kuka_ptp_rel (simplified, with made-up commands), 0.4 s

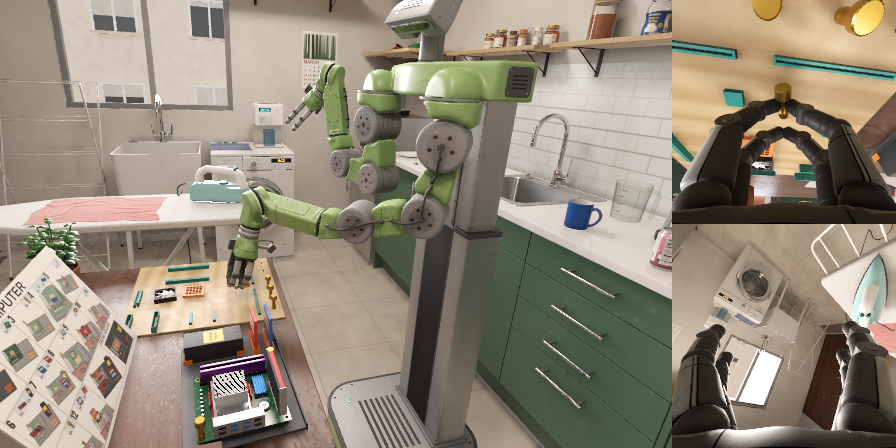R joints 72 -8 92 82 118 151 -2, 222 -631 1237, 24 -75 -62, 74 56 -39, 126, tips 18 -74 147, 18 74 147, -18 74 147, -18 -74 147. L joints -39 8 53 36 21 -104 -12, 534 -109 801, 27 3 -96, -11 99 0, 3, tips 18 8 146, 18 -11 147, -18 -6 145, -18 5 146. Torso joints 669. Base. Camera 578 986 1381, -28 -90 -34, -96 29 4

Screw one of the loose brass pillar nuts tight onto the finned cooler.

R: PTP_REL {A1 0.05, A2 0.03, A3 -0.03, A4 0.00, A5 0.05, A6 0.00, A7 0.00}
L: PTP_REL {A1 5.07, A2 1.24, A3 -3.26, A4 2.97, A5 8.79, A6 3.72, A7 -42.69}
L: GRIP(0.0)
